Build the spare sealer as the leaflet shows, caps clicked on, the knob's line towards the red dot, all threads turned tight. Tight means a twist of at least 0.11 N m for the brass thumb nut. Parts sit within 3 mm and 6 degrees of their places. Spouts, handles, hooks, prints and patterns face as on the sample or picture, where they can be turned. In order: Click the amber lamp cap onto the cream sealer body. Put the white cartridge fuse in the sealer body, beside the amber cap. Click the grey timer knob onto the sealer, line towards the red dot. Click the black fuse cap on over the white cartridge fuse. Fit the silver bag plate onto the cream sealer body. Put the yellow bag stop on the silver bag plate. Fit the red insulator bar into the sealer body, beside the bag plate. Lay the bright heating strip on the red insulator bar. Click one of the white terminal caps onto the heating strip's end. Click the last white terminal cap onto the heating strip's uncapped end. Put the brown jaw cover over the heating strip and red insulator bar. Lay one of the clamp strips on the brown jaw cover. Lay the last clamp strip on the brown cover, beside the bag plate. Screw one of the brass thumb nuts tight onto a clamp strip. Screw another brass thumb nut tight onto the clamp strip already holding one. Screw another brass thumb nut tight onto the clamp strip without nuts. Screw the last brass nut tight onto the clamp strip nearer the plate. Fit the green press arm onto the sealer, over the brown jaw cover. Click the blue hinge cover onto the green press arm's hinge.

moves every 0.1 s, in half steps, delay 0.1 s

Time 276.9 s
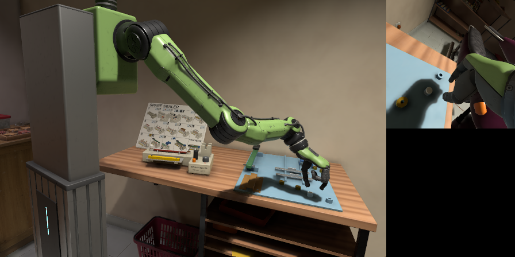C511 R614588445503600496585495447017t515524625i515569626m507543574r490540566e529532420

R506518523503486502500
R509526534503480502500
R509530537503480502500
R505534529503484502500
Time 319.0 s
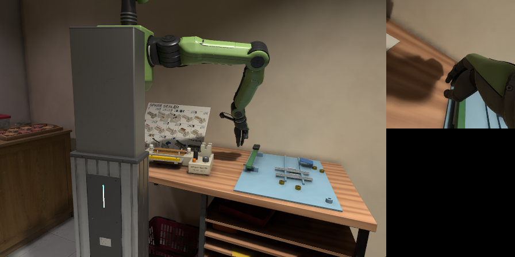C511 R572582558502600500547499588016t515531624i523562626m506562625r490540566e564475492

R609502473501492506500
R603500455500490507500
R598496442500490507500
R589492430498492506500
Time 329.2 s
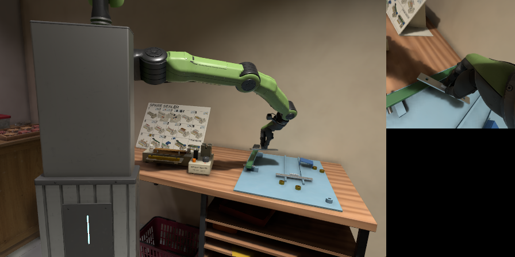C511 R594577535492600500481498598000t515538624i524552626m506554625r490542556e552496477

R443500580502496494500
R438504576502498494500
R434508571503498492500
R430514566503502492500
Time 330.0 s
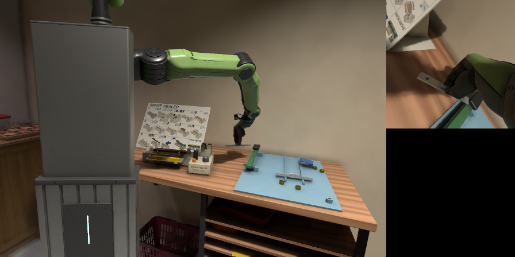C511 R566581564504600502480498598000t515538624i524552625m506554625r490543556e550486489

R409518519513514484500
R409508504517516485500
R409496493520518487500
R411484482524520489500
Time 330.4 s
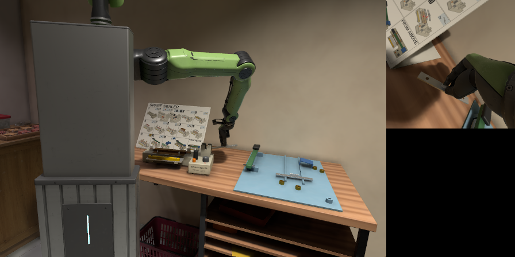C511 R548585567515598511490490599000t515538624i524552625m506554625r490543556e550485490

R411474475524520492500
R412470471523520494500i499493498
R413470472521518497500
R413472476516518501500
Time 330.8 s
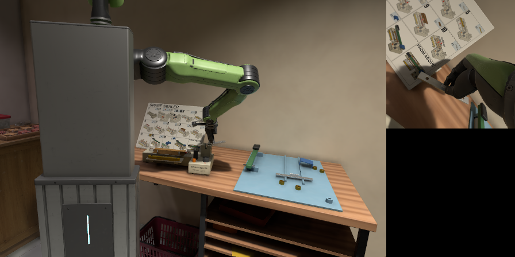C511 R530579563523594524503474597000t515538624i524552626m506554625r490543556e552498475

R412478478511516505500
R412484481506514506500
R413492479499512509500
R413496476493512510500
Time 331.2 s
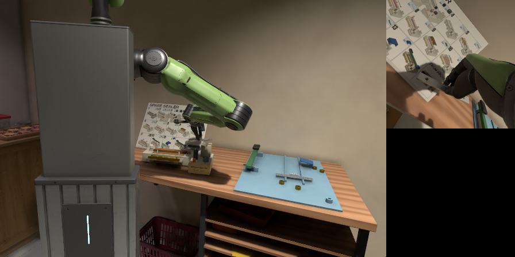C511 R512575559523593528515468594000t515538624i525552626m506554625r490543556e543531462

R412502473487510513500
R411506472482508517500
R411512472476506518500
R415512473475504520500
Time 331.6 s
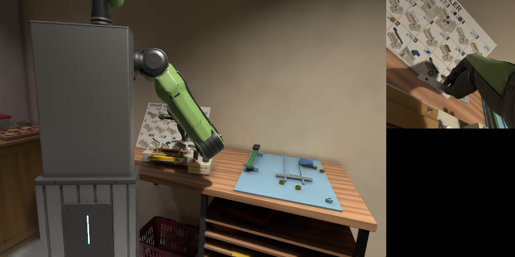C511 R494575553515597517524480595000t515538624i525552626m506554625r490543556e520558461

R428512479476502518500
R443508484481500514500
R468506491489500510500
R488502497
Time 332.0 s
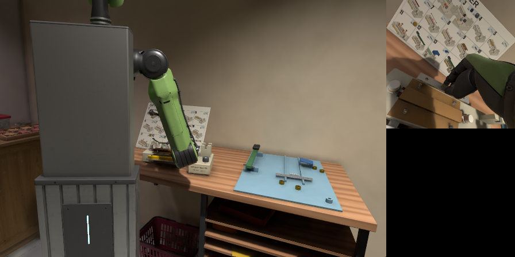C511 R480578548504600502527497596000t515538624i525552626m506554625r490543556e497570466

Ri497492497
hold
R500500500
R502506494506500502500
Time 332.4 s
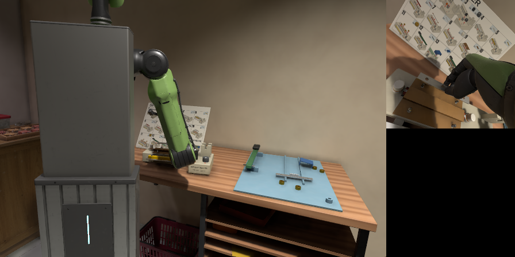C511 R479578548503600502527498596000t515538624i524552626m506554625r490543556e495571467

R502514489509500504500
R502520489508500503500
R501518496503500502500
R500512500
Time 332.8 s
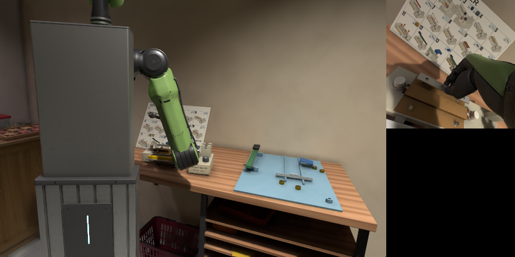C511 R480581547501600506527494596000t515538624i524552626m506554625r490543556e498570461

hold
hold
hold
R498500499502498501500
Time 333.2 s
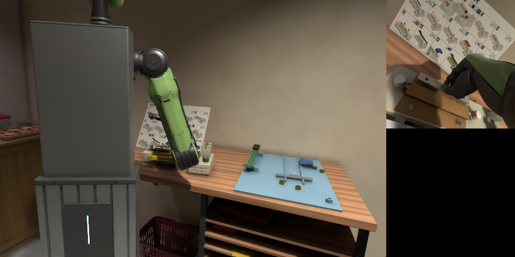C511 R479582547501600506527494596000t515538624i524552626m506554625r490543556e498570459

R498502499
R500506500
R500510500
R500512500
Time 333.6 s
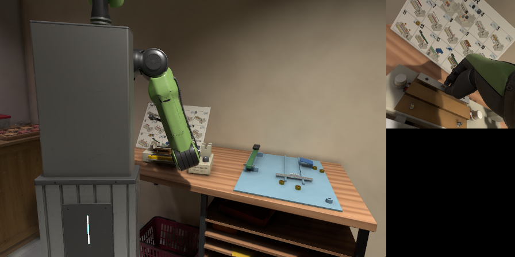C511 R479583547500600507526493596000t515538624i524552626m506554625r490543556e498569458

R500512500
hold
hold
hold
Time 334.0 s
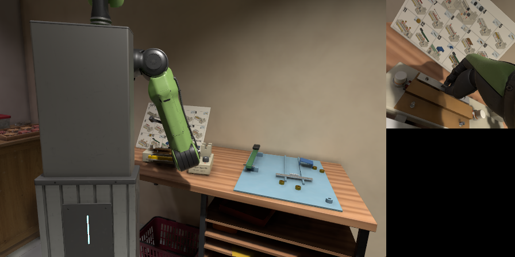C511 R479585547500600507526493596000t515538624i524552626m506554625r490543556e498569457

R499496502t501506499i499496499m500497499
R501494503t500501500i500499500m500499500
Rt500499500i500501500m500502500
Rt500498500i500503500m500503500
Rt500497500i500507501m500504500
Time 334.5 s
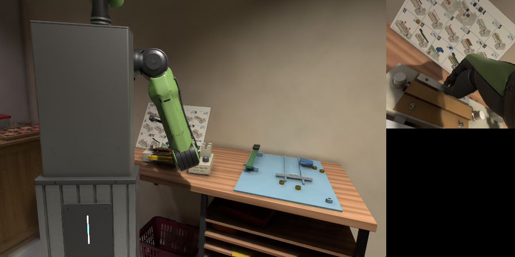C511 R480584547500600507526493596002t514536625i524552626m506554626r490543556e498569458

Rt500497499i501509501m500504500
Ri500507500
R499500502t501500500i501509500r500498505
Rr500497506
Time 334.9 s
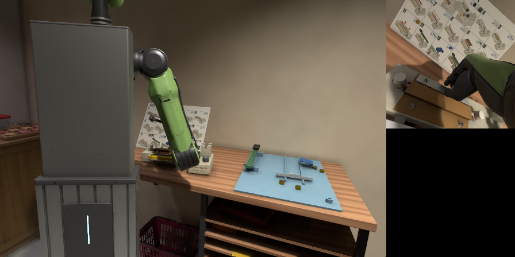C511 R480584547500600507526493596009t514533624i523556627m506559626r490543556e498569458

R503488499503502499500t501498500i500505499m500503500r500498508
R511470498507502497500t500498500i500501499
R527460499513502494500r500500504
R548462500525500495500
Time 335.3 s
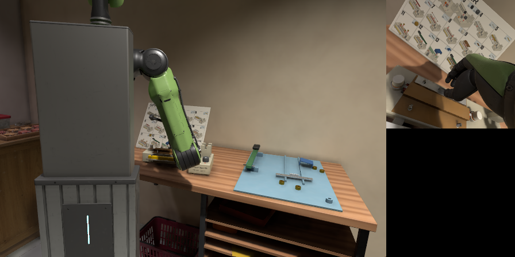C511 R480581547501600509527491596015t515532624i524562626m506561625r490540564e500569458

R563470503529498495500
R570480506524496497500
R580488509512500493500
R594496514500508488500
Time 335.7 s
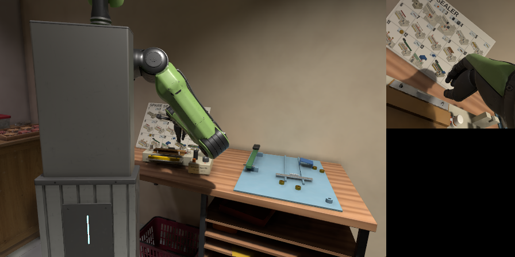C511 R492575548504596526526474593016t515532624i524562626m506562626r490540566e527551454

R603502522497512486500
R605510533498510489500
R602518545499504497500
R597526556499498504500
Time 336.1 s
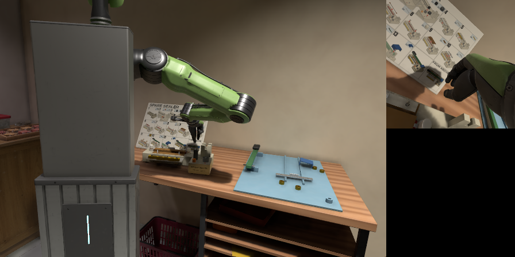C511 R513576552513596525528472592016t515532624i524562626m506562626r490540566e548520463

R593530559501492510500
R595530555498488513500
R600526544497486515500
R606520529496486517500
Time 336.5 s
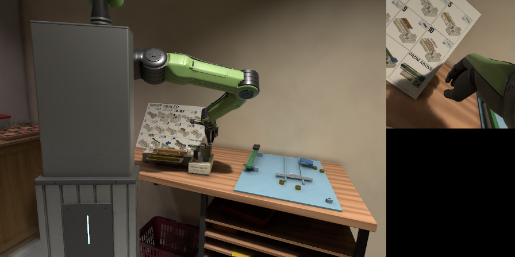C511 R533582564506597525526474593016t515532624i524562626m506562626r490540566e552501473

R608514514496488517500
R614504498495490516500
R614498484494492513500
R609494469495494511500
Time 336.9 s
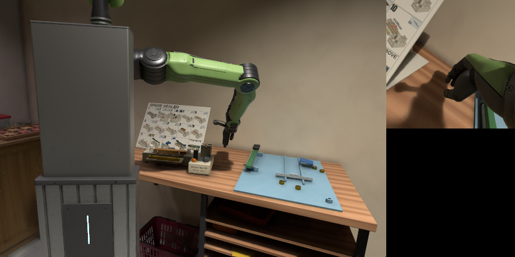C511 R555585567493597522520480596016t515532624i524562626m506562626r490540566e552497477

R603492455493494510500
R599492443493496507500
R595492436492500504500
R588494428493502503500
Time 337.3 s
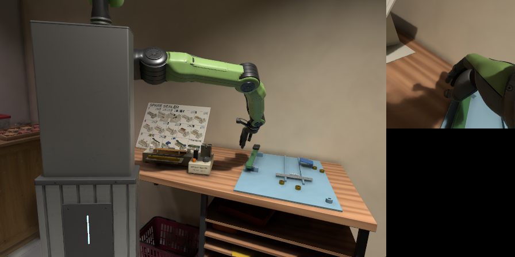C511 R577583558485597517517485597016t515532624i524562626m506562626r490540566e552497476

R581496424493502500500
R577498419494504498500
R573500414493504496500
R568502411492506495500
